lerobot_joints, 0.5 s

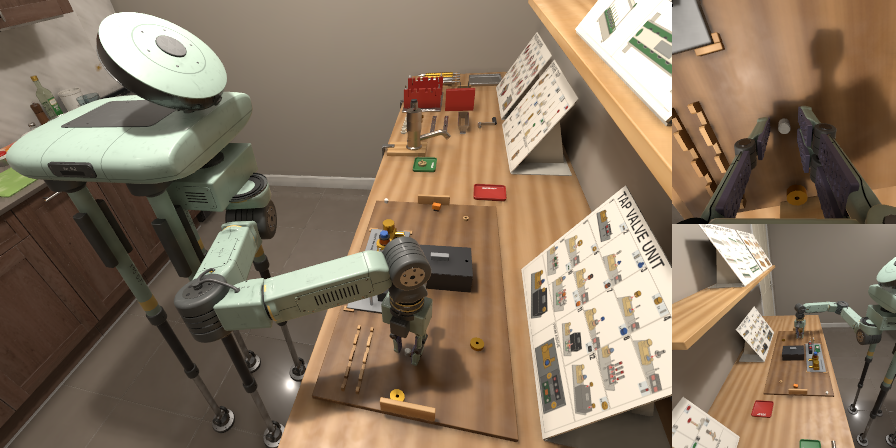R joints 80 100 -81 103 -79 96 -52, 663 -228 33, 0 0 -100, 97 -24 0, 30. Torso joints 608. Base. Camera 723 -694 727, -28 75 -60, 96 26 -12
{"j1.pos": 79.9, "j2.pos": 99.6, "j3.pos": -81.2, "j4.pos": 102.6, "j5.pos": -78.6, "j6.pos": 96.3, "j7.pos": -51.8, "grip.pos": 25, "t1.pos": 608.4, "forward.pos": 0.0, "left.pos": 0.0, "turn_left.pos": 0.0}

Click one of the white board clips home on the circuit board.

{"j1.pos": 79.8, "j2.pos": 99.6, "j3.pos": -81.2, "j4.pos": 102.5, "j5.pos": -78.6, "j6.pos": 96.2, "j7.pos": -51.9, "grip.pos": 6, "t1.pos": 608.4, "forward.pos": 0.0, "left.pos": -0.1, "turn_left.pos": 0.0}
